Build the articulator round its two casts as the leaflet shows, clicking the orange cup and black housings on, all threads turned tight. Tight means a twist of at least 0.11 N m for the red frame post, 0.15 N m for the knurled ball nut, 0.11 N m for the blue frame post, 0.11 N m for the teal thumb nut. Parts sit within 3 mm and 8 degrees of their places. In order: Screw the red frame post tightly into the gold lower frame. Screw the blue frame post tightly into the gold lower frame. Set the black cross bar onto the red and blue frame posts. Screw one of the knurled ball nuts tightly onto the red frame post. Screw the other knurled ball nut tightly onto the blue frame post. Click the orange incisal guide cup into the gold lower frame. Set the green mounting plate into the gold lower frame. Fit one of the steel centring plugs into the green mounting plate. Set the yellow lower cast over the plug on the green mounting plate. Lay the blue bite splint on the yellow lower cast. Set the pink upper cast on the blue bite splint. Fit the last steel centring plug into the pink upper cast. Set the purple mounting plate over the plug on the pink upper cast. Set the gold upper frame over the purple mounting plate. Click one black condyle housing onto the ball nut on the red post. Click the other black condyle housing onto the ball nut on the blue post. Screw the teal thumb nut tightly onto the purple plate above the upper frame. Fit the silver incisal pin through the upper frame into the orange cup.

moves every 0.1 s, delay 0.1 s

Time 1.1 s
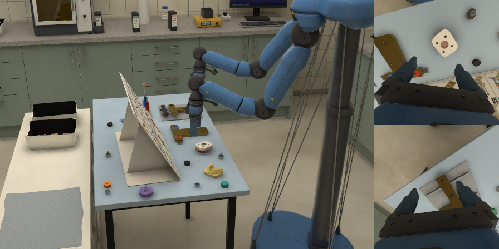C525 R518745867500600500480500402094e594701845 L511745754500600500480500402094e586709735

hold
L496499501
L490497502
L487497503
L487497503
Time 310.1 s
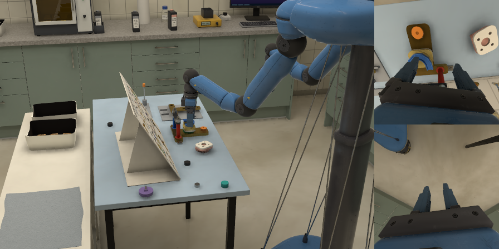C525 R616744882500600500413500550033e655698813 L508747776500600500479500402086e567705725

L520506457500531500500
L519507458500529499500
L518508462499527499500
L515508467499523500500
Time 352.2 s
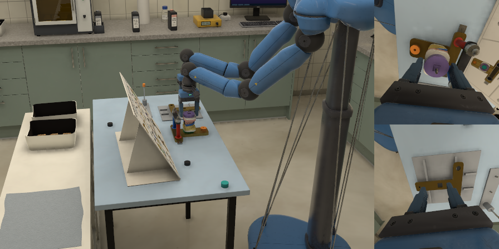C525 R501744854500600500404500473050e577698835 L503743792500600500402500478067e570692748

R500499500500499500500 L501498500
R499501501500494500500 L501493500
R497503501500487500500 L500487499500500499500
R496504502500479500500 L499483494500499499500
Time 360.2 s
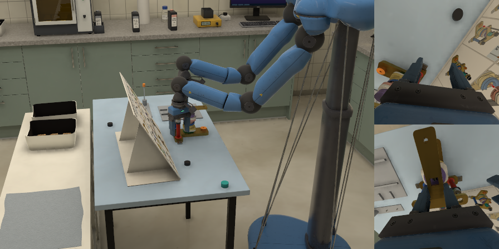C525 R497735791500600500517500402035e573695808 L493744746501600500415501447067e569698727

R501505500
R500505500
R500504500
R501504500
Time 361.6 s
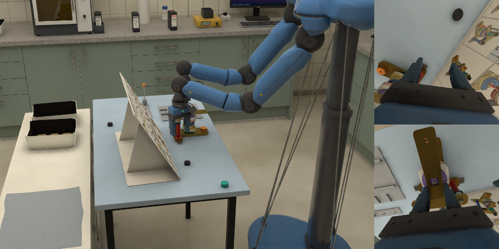C525 R497740791500600500517500402035e574696809 L493744746501600500415501447067e569698727

hold
R500500500500500500510 L501499500500500500475
hold
L500500500
hold
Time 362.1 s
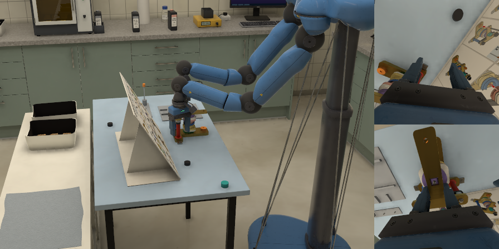C525 R497740791500600500517500402035e574696809 L493744746501600500415501447060e569698727

hold
hold
R501499500 L501500499
R501493500 L503503492500499500500
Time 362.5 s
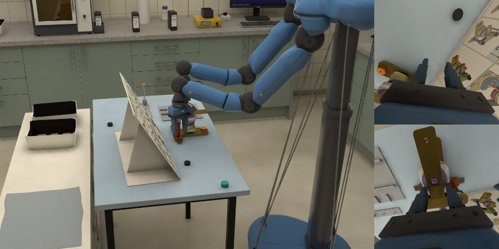C525 R497739791500600500517500402045e574696809 L493744746501600500415501447042e569698727

R501486501 L505507483500497500500
R499483508 L507510474500496501500
R498484516 L509514467500496500500
R498489524500501500500 L511516461500495500500
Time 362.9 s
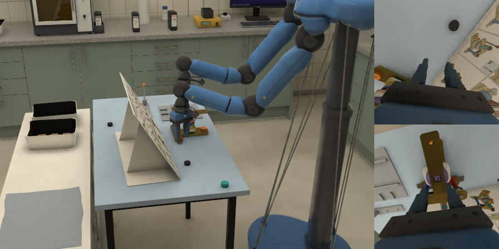C525 R497734794500600500517500402045e573695809 L495748738500600500417500444042e572701724

R497496532500502500500 L512516460500494500500
R498504540500502499500 L511515465499495500500
R501510543500502500500 L508512471499496500500
R506515540500502500500 L506509478500497500500
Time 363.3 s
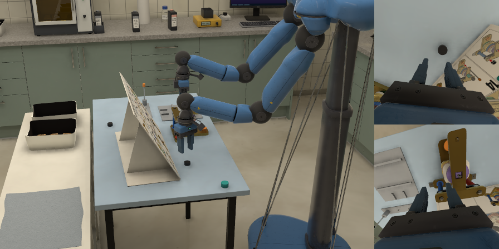C525 R496733809501600500515500401045e572696815 L500755721500600500422500437042e578705717

R512516533500503500500 L505506484
R519515523500503500500 L503503492
R525515514500503500500
R531515502501503500500
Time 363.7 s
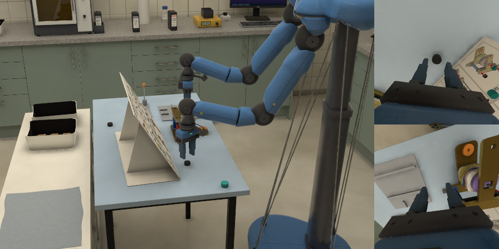C525 R503740822500600499511499401045e579700821 L501757715500600500423500436042e581706714

R536515492501502500500 L500499500
R538514486500502500500
R536512483500502500500
R531509483500502500500
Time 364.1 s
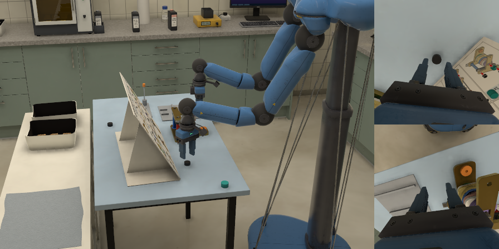C525 R518747818500600500507500400045e594709821 L501757715500600500423500436042e581706714

R525507486 L500500500
R518505489
R512504492 L500500500500499500500
R506502496
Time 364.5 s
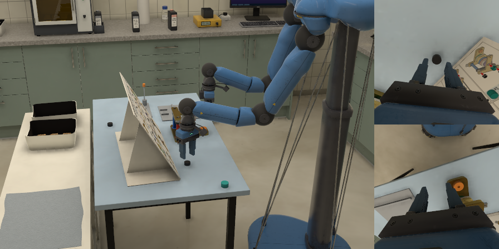C525 R529750812500600500505500400045e606713819 L501757715500600500424500436042e581706714

hold
R501500500
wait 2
R500500500500501500500
hold
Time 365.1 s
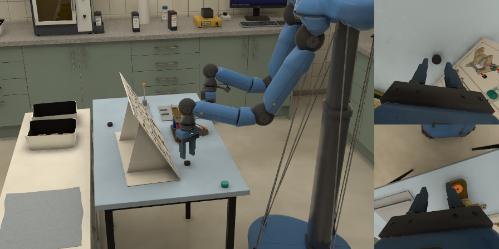C525 R530750811500600500505500400045e606713819 L501757715500600500424500435042e581706714

hold
R500499500 L500507500
L500514500
L500517500
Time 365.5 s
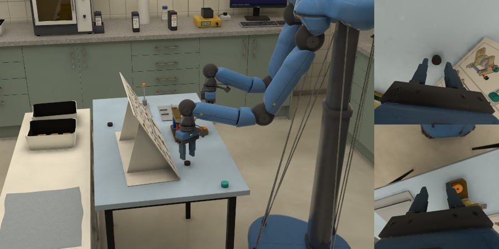C525 R529750811500600500505500400045e606713819 L501759715500600500424500435042e581706714

L500517500
L501514500
L501510500
L500505500
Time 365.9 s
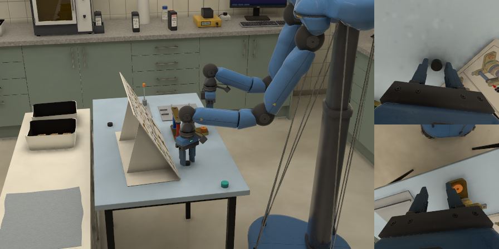C525 R529750811500600500505500400045e606713819 L501767715500600500424500435042e581706714

hold
hold
L500500500500500500460
L500500500500500500460
L500500500500500500460
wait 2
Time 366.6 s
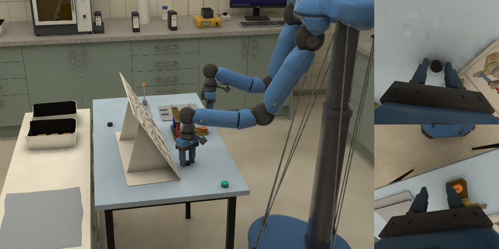C525 R529750811500600500505500400045e606713819 L501767715500600500424500435030e581706714

L501499500500500500470
hold
hold
L500500500
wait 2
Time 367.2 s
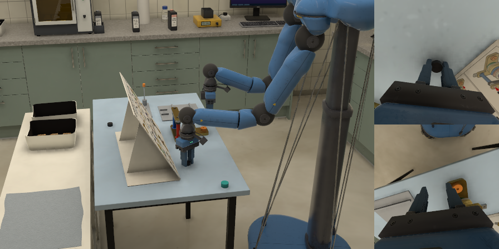C525 R529750811500600500505500400045e606713819 L501767715500600500424500435027e581706714

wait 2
L500491500
L500481501
L499477507
L498477515
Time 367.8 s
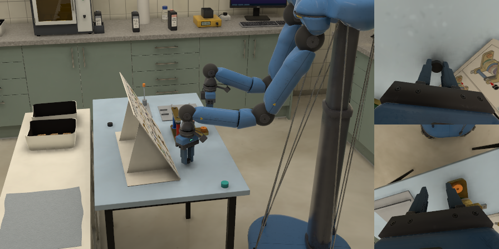C525 R529750811500600500505500400045e606713819 L501762716500600500424500435027e581706715

L495477526
L493477537
L492476543
L491476546
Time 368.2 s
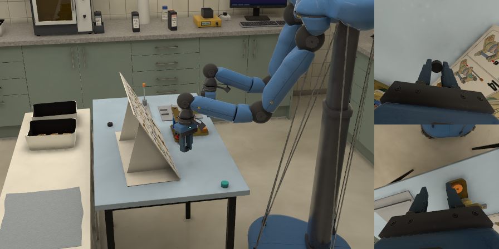C525 R530750811500600500505500400045e606713819 L499753727500600500424500435027e578705718

L491476548500500500500
L492476548
L492475548
L491476547
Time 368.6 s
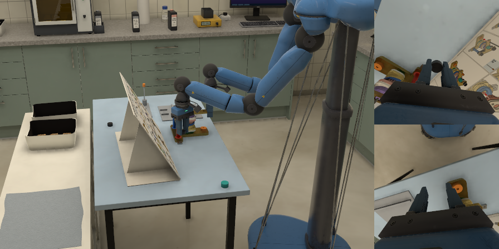C525 R529750811500600500505500400045e606713819 L495741750500600499424500435027e569698730

L492479544
L493484539
L494490533
L495495527
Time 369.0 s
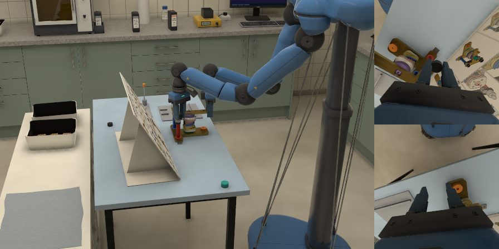C525 R529750812500600500505500400045e606713819 L492733769501600499424500435027e563690739

L497501517
L499505508500501501500
L500505503
hold
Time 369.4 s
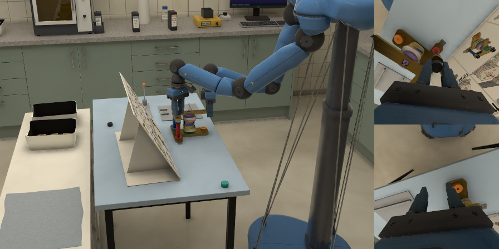C525 R529750812500600500505500400045e606713819 L491734776500600499423500436027e562688742

hold
hold
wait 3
L500501500
L501502501
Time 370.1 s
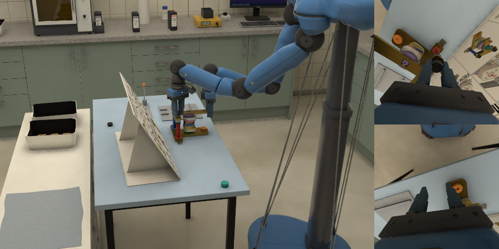C525 R529750811500600500505500400045e606713819 L490734776500600499423500436027e562688742

L501503501
L500504500
L500505500
L500505500
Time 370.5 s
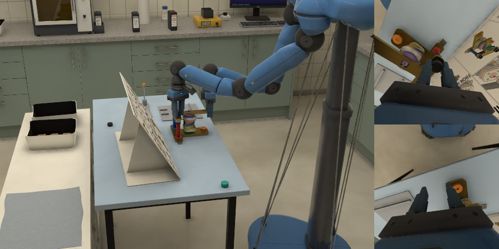C525 R529750811500600500505500400045e606713819 L490736776500600499423500436027e562688742

L501505500
L501505500
L501506500
L501508500
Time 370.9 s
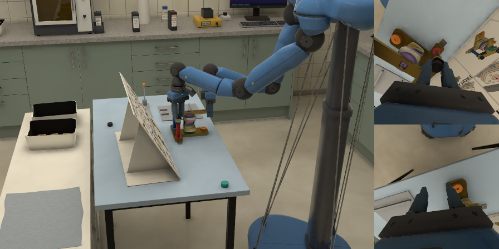C525 R530750811500600500505500400045e606713819 L490737776500600500423499436027e562688742

L500509500500500499500
L500510499
L501510500
L501509500
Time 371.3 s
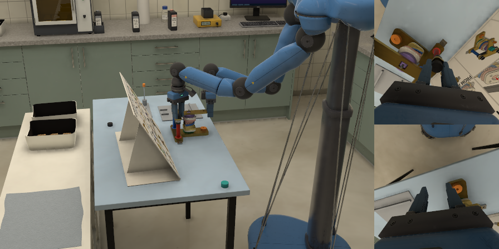C525 R530750811500600500505500400045e606713819 L490737776500600500423500436027e562688742

L501506500
L501503500
L501501500
L501500500
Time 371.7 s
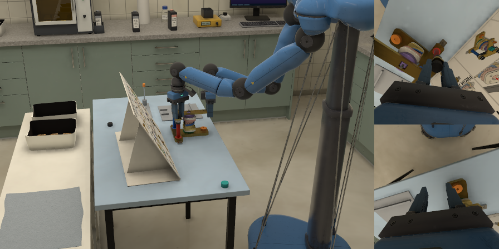C525 R529750811500600500505500400045e606713819 L490737776500600500423500436027e562688742

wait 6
L501500500500500500515
hold
hold
hold
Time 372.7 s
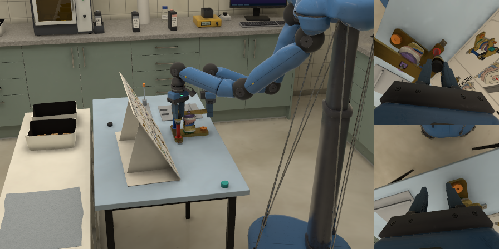C525 R529750811500600500505500400045e606713819 L491737776500600500423500436027e562688742

hold
L500500500
R499500504 L500496500
R496500511 L500489500
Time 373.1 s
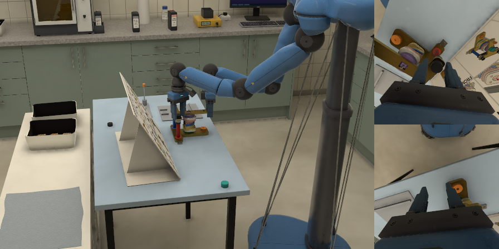C525 R529750812500600500505500400045e606713819 L491737776500600500423500436042e562688742

R493500520500502500500 L501485498501498500500
R490500528500505500500 L503485493502496501500
R487499534500509500500 L507489487503493503500
R485499540500511500500 L510493481504489505500
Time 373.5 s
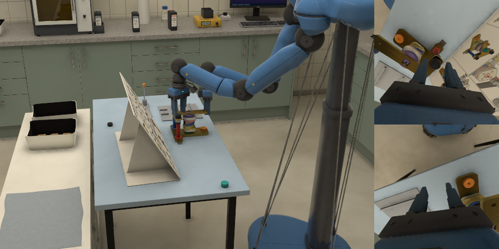C525 R525750824500600500497500400045e602712822 L492731773497600503427500431042e564691739

R484500543500512500500 L512496473505485506500
R485499541501512500500 L515497466506481508500
R487499536501511500500 L516497463507480509500
R489499530501509501500 L516496464506480509500
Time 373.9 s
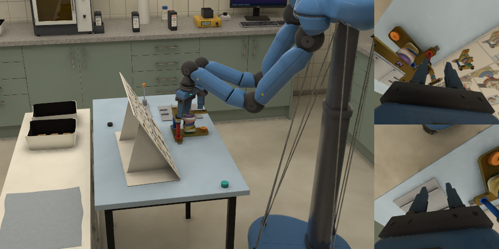C525 R518750842501600500479500402045e595709828 L498729759484598510448500414042e577703729

R491499523500507501500 L514496467504482509500
R493500517500505500500 L512497472503485508500
R496500512501503500500 L509498478502488506500
L506499484501491504500
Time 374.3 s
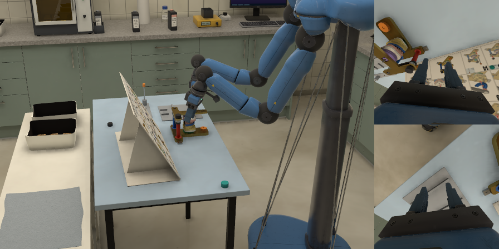C525 R515750850500600500471500404045e591707831 L504728747470595510470500405042e589710722

R500500501500501500500 L504499490501494503500
L502500496
hold
L500500500
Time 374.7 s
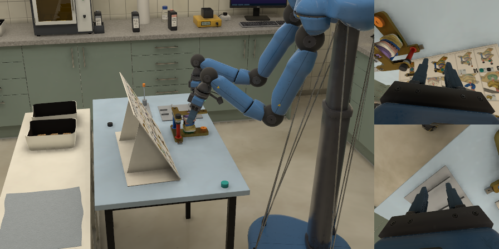C525 R515750851500600500470500405045e591707831 L505728744467594509475500403042e592711721

hold
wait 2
B502499498
B504497494
B508494490
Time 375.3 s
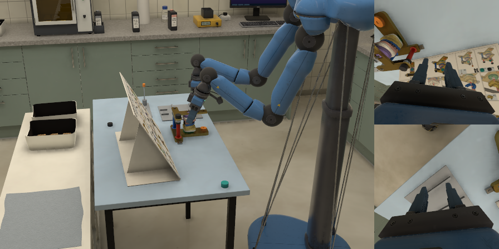C525 R515750852500600500469500405045e591707832 L504727745467594509474500403042e591711722

B511492486
B514490482
B516488478
B519486475
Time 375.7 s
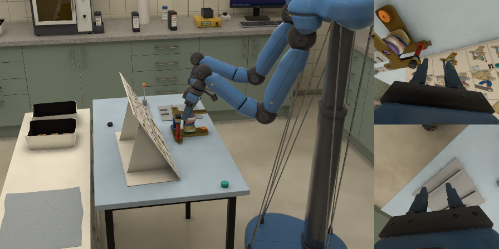C525 R514750862500600500465500406045e590707837 L498727756467594511470500405042e585711728

B522484472
B524482469
B526481465
B528479463
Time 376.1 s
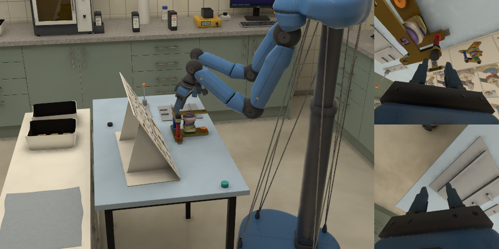C525 R515750885500600500455500410045e587707854 L487727781469594514460500408042e570711745

B530478461
B532476458
B533475456
B533475456
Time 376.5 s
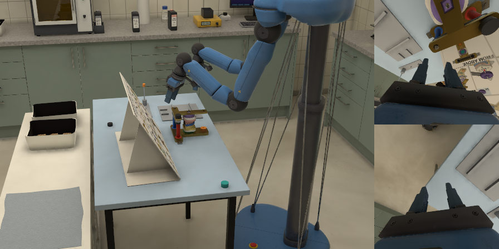C525 R517750909500600500446500416045e585707867 L479728809470594517450500413042e559711761

B534475455
B535474454
B535473454
B534473454
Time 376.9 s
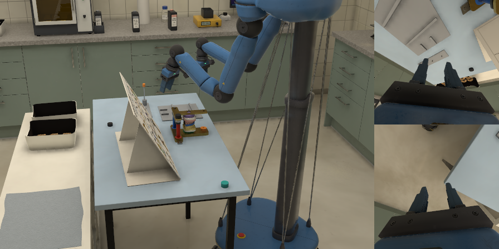C525 R526750942500600500433500426045e587707893 L472728850474594522437500422042e542711793

B534474454
B533475455
B532476457
B532476459
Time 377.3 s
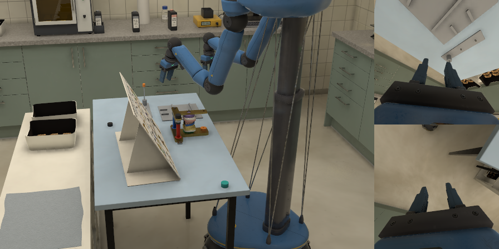C525 R538750970500600500423500436045e592707913 L472728886477594525427500432042e533711820

B530478461
B528479463
B526480465
B525482468
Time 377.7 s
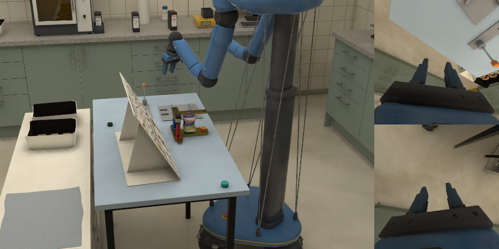C525 R551750992500600500416500445045e597707929 L475728917480594528419500441042e528711843

B522484471
B519486474
B516488478
B514490482
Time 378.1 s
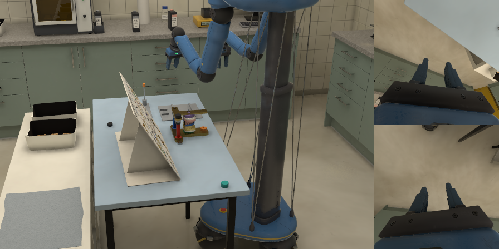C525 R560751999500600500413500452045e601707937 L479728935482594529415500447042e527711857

B511492486
B508495490
B505497494
hold
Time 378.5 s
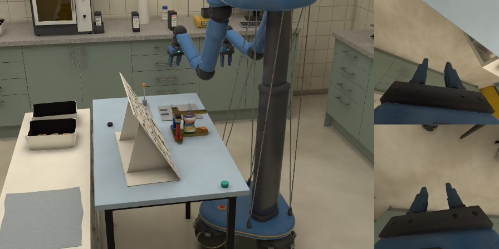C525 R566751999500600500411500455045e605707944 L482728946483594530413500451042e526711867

L500499498
hold
R500499499
hold
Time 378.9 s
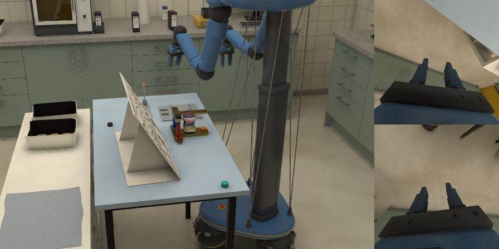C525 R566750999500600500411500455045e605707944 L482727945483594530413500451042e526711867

hold
L494500494
L487500485
L481500477
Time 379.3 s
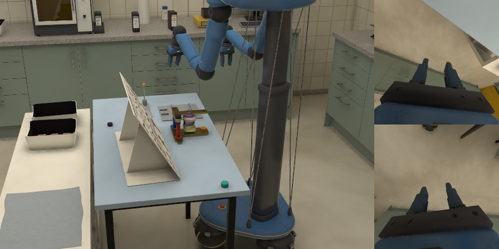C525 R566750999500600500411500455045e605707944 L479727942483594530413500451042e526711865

L475501470
L470501465
L467501461
L465501459
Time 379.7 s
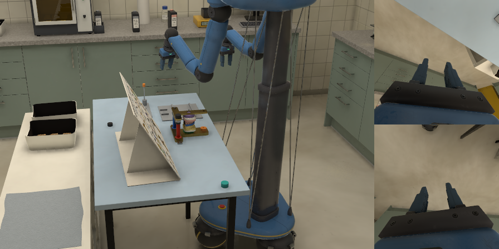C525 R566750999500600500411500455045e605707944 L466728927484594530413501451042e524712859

L465501458
L466501458
L467501457
L468501457
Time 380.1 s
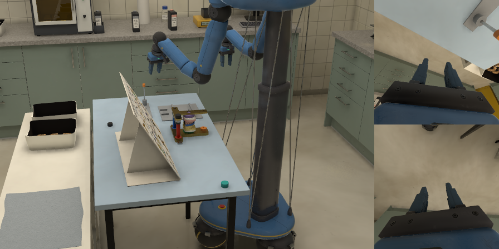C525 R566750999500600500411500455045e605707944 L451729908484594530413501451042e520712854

L468501456499501500500
L469501456498503500500
L471502455497505499500
L472504454495507498500
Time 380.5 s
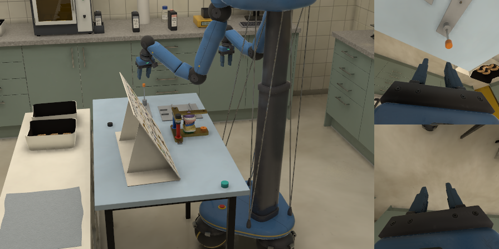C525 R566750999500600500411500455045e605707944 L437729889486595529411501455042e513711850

L473508453494509498500
L475512454494510498500
L476515454494510498500
L477518454493510498500
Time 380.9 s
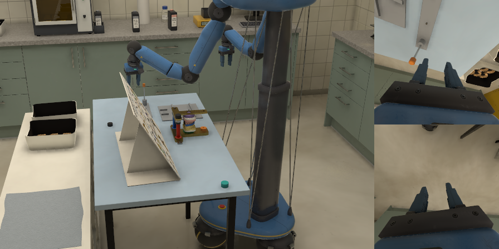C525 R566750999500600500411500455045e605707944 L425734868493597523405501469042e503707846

L478520454493510499500
L479521455494510499500
L479520454493511499500
L479520453493511500500
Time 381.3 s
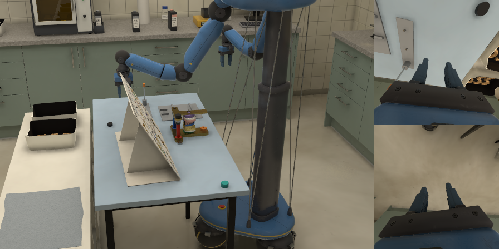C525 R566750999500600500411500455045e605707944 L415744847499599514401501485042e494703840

L479520454493510500500
L480519456494509500500
L482517458494509501500
L485515464494508501500
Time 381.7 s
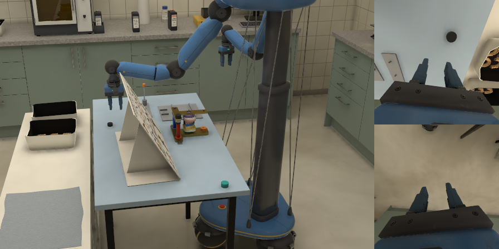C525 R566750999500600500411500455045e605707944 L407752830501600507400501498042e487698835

L487512471495506501500
L490509479497505501500
L493506485498503501500
L496503493
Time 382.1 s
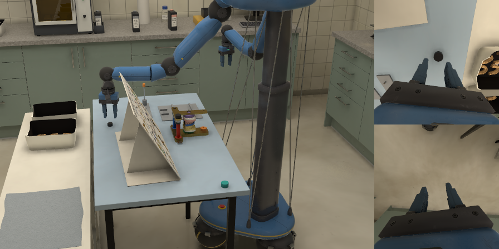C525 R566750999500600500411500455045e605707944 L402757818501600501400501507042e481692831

L499500498
L500499500
L500499500499500500500
hold
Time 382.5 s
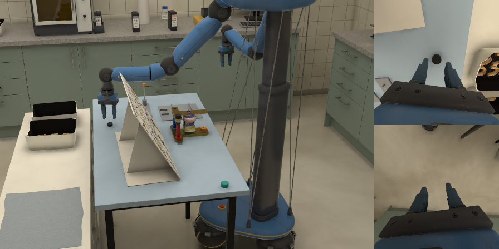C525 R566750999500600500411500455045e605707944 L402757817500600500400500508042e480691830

hold
hold
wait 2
L501507500
L501514500
